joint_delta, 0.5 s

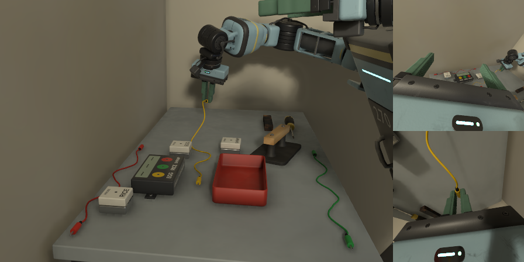R joints 132 49 -104 93 -97 97 -31, 557 -369 132, 8 -32 -94, 95 -27 17, 11. L joints 58 68 19 141 -102 64 30, 419 289 408, 88 -46 -9, -47 -88 -2, 110. Torso joints 420. Base. Camera 505 908 400, 7 -96 -29, -100 -7 1

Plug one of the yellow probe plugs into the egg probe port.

R466553599606531336776489 L501501500500500500500500 B500500500
